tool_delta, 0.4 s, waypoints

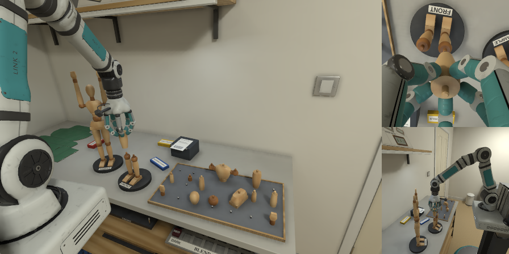R -302 354 768, 0 100 0, -27 0 96, 27, tips 0 -21 146, 21 -7 146, 12 17 146, -12 17 146, -21 -7 146. Camera 600, -2 41 91, 100 4 0

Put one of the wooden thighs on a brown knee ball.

R501500507500500500485t500514493i480507489m488483489r512483488l520507489
